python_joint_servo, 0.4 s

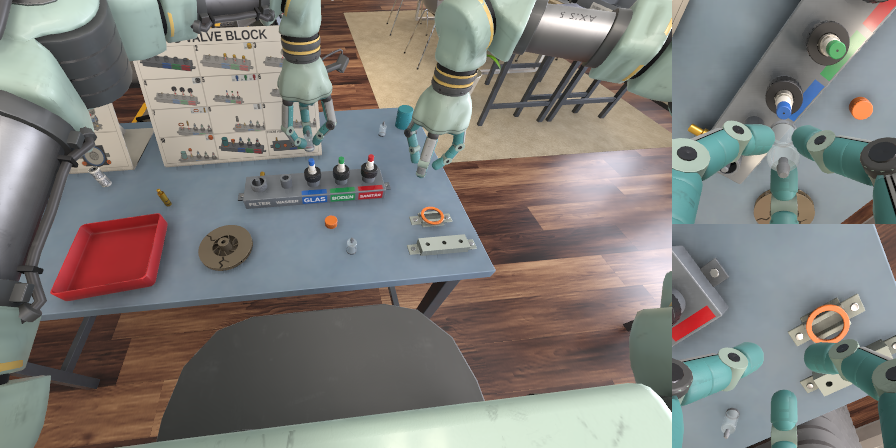R joints 107 42 -99 100 -113 110 -8, 504 -227 134, 0 0 -100, -88 -48 0, 30, tips 0 -23 147, 20 12 146, -20 11 147. L joints 110 2 -109 60 -96 104 -92, 581 -4 157, 0 1 -100, -39 -92 0, 15, tips 0 14 146, 13 -8 146, -14 -8 146. Torso joints 300. Base. Head -6 52. Camera 101 -10 488, 61 -6 -79, -10 -99 0
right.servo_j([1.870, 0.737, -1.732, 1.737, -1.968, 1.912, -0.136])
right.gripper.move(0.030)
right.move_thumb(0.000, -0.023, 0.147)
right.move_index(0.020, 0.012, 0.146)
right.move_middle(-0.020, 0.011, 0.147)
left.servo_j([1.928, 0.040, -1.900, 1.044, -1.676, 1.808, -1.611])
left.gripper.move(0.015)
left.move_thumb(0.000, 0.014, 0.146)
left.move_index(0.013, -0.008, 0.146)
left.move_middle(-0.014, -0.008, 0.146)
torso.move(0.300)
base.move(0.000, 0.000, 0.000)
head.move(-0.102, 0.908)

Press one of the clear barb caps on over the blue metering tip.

right.move_index(0.020, 0.011, 0.146)
right.move_middle(-0.020, 0.012, 0.147)
left.servo_j([1.918, 0.036, -1.898, 1.046, -1.679, 1.797, -1.599])
left.gripper.move(0.000)
left.move_thumb(0.000, 0.005, 0.141)
left.move_index(0.000, -0.001, 0.138)
left.move_middle(-0.001, -0.001, 0.139)
head.move(-0.100, 0.908)
